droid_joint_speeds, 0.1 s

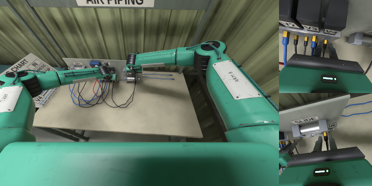R joints 92 6 -110 77 -115 65 -94, 723 38 172, 50 -4 -87, -7 -100 0, 24. L joints 78 39 -104 84 55 -48 58, 739 242 73, 50 -4 -87, -7 -100 1, 24. Torso joints 769. Base. Head 0 53. Camera 133 2 691, 60 0 -80, 0 -100 0

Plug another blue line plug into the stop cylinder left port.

[0.20, 0.15, 0.04, 0.56, 0.00, 0.23, 0.31, 0.78, 0.10, 0.32, 0.05, 0.62, -0.15, -0.26, 0.23, 0.79, -0.001, 0.000, 0.000, 0.00, 0.00, 0.00]
